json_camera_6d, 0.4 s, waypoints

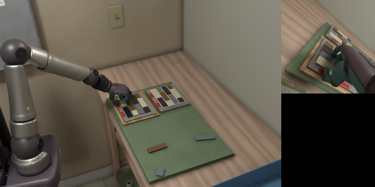R -86 43 1621, 15 78 61, 92 -34 21, 11, tips 18 29 107, 18 64 108, 7 45 63, -10 42 56, -22 42 51. Base. Camera 969, -7 -83 -56
{"arm": {"position": [-0.086, 0.043, 1.621], "rotation": [-0.369, -0.525, 0.767, 0.917, -0.338, 0.210], "gripper": 0.011, "thumb": [0.018, 0.029, 0.107], "index": [0.018, 0.064, 0.108], "middle": [0.007, 0.045, 0.063], "ring": [-0.010, 0.042, 0.056], "little": [-0.022, 0.042, 0.051]}, "base": [0.000, 0.000, 0.000]}

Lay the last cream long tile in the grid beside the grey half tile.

{"arm": {"position": [-0.086, 0.044, 1.622], "rotation": [-0.369, -0.525, 0.767, 0.918, -0.338, 0.210], "gripper": 0.000, "thumb": [0.018, 0.035, 0.104], "index": [0.019, 0.057, 0.105], "middle": [0.007, 0.045, 0.063], "ring": [-0.011, 0.042, 0.056], "little": [-0.021, 0.041, 0.052]}, "base": [0.000, 0.000, 0.000]}
